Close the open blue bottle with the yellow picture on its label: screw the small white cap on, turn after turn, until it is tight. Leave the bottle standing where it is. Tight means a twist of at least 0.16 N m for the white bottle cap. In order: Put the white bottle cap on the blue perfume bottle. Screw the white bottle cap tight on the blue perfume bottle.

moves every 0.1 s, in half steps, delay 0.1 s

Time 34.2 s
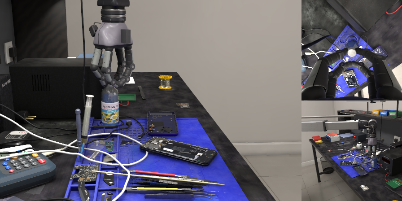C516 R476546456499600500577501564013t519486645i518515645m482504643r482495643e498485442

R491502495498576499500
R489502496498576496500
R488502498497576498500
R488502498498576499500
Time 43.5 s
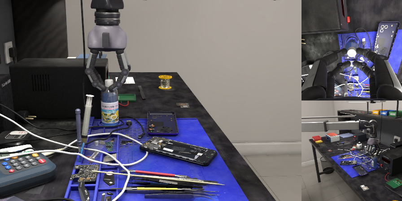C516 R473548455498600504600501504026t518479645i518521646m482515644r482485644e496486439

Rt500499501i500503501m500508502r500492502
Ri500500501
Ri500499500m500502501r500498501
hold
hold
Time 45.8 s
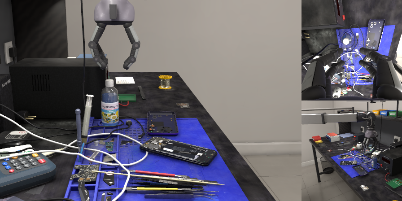C516 R483533449500600500600500504049t519467646i518532647m482532647r482468647e507471434

R587500444i500504500r500496500
R572500454
R552500465
R527500481
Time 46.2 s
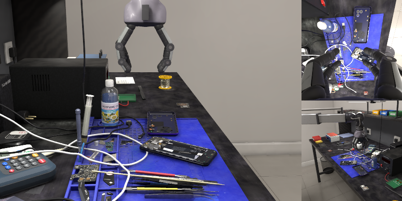C516 R499532438500600500600500504059t519462646i518538647m482538647r482462647e522471425

hold
hold
hold
hold
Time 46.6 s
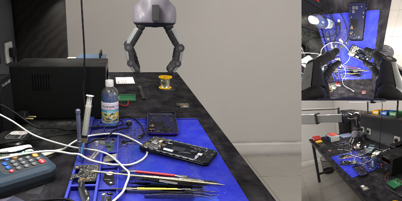C516 R501533437500600500600500504059t519462646i518538647m482538647r482462647e523471424

hold
hold
hold
hold
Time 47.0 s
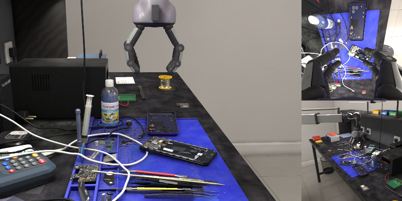C516 R501533437500600500600500504059t519462646i518538647m482538647r482462647e523471424

hold
hold
hold
hold
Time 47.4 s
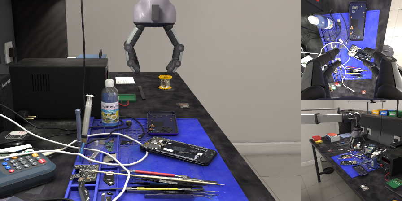C516 R501533437500600500600500504059t519462646i518538647m482538647r482462647e523471424

done
